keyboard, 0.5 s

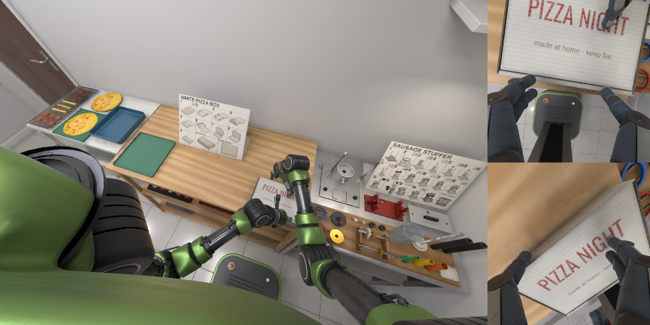R 189 826 400, 10 98 -16, 59 -19 -78, 116, tips 0 -68 145, 12 65 147, -12 65 147. L 138 808 248, 11 93 35, 96 -1 -28, 97, tips 0 58 146, 12 -57 147, -12 -56 147. Base. Camera 1736, 0 84 55, 100 0 0

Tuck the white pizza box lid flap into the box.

R> d76 r46 s46 i8 q10 l1 index 0 2 0 middle 0 1 -1 L> d9 f22 w23 e2 j1
